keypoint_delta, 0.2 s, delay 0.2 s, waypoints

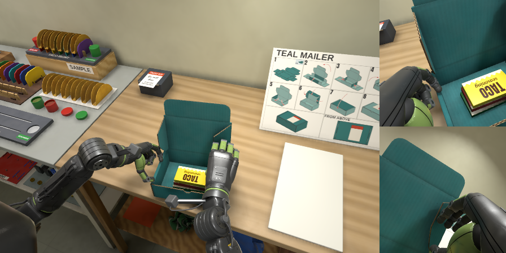R 36 603 494, 9 60 80, 22 -79 57, 36, tips 15 22 124, 22 73 126, 4 73 125, -13 73 122, -27 75 109. L -148 660 501, 41 91 -12, -26 -1 -97, 41, tips 15 -8 118, 16 -85 119, 6 -44 74, -10 -40 66, -21 -39 60. Base. Camera 1580, -5 69 72, 100 7 0

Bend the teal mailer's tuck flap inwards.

R531449478478514481478530487t500500500i499500499m500500500r500500500l500500500 L502512501494498488498502500t495503500i498493500m500500500r500500501l501500500 B500500500
